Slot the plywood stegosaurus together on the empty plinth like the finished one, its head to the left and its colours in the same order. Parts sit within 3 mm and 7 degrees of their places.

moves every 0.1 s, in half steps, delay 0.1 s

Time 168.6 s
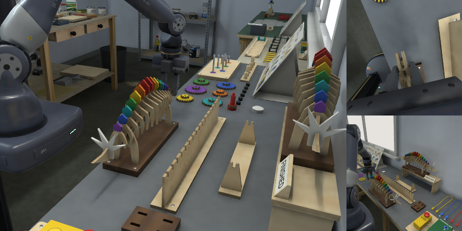C525 R501601509500600501594500465027e446487476

R499418499
R493400502500500500533
R482396505
R466404510
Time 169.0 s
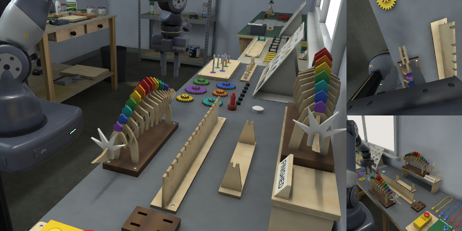C525 R500582509500600501594500465036e439482472

R447422517
R440440521
R453460516
R469478510
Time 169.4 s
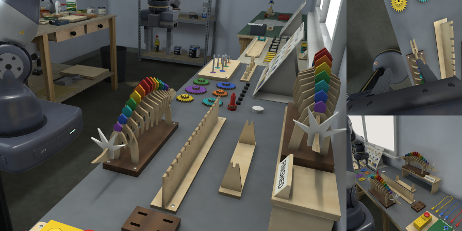C525 R489566513501600501594500465060e427475468

R486490503
hold
hold
hold
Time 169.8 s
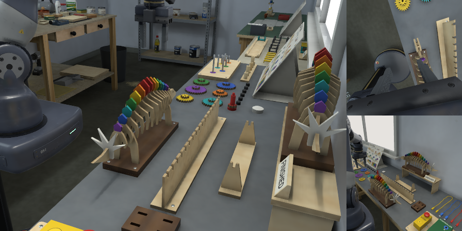C525 R487564514500600500594500465060e424474467

hold
hold
R500500497
hold
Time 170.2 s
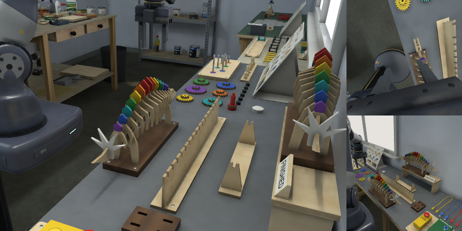C525 R487564514500600501594500465060e424474467

hold
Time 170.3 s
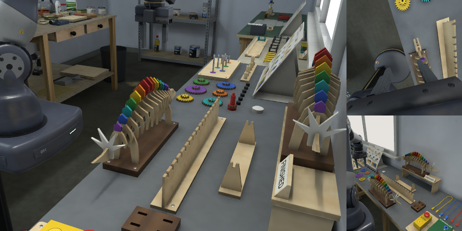C525 R487565514500600501594500465060e424474467

R499500499
done
